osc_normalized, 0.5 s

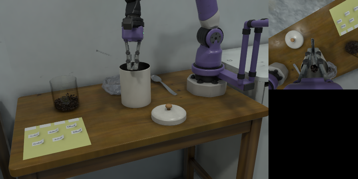R 318 63 164, 14 26 -95, 91 -42 2, 7. Camera 566 821 419, -29 -87 -39, -94 33 -4

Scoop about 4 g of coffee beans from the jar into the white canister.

[-0.015, -0.106, 0.037, 0.488, -0.280, -0.138, 1.00]
